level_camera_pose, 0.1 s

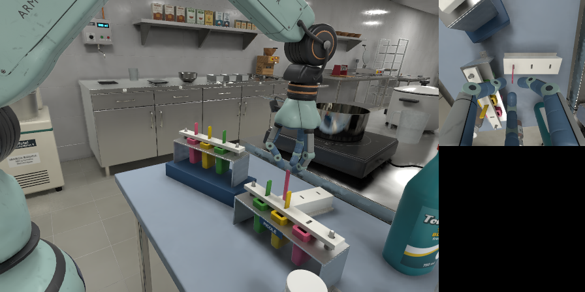R 172 236 515, -1 100 -1, 99 1 -12, 23, tips 0 -20 146, 17 10 147, -17 10 146. Base. Camera 380, 1 36 93, 100 -4 0
R543559379499600499599501488023t500500500i500500500m500500500 B500500500

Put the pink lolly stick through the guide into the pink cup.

R543563379500600500599500489024i501500500m501499500
